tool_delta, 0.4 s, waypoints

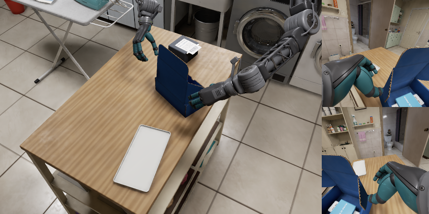R -57 822 1009, 42 76 -49, -75 -1 -66, 44, tips 15 17 125, 21 76 125, 4 76 125, -13 76 122. L 130 823 765, -37 77 53, 83 1 56, 44, tips 15 -18 124, 21 -76 125, 4 -77 125, -12 -77 122. Base. Camera 1837, -1 76 65, 100 1 0

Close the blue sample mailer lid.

R542499528516489473501t500500500i499500499 L542499528482488527501t500500500i500500500m500500499r500500500 B500500500
